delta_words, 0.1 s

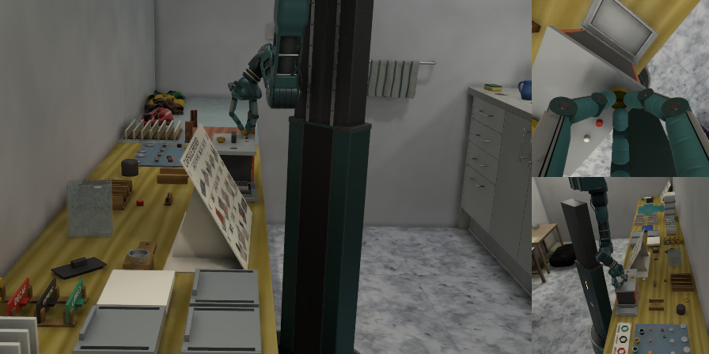R -52 430 2129, 0 100 0, 99 0 13, 13, tips 0 -15 153, 12 7 151, -13 8 153. Base. Camera 620, 1 27 96, 100 -3 0

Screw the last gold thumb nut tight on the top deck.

R left 1 down 7 cw 24 open 1t500500500i502501501m500499500 B500500500
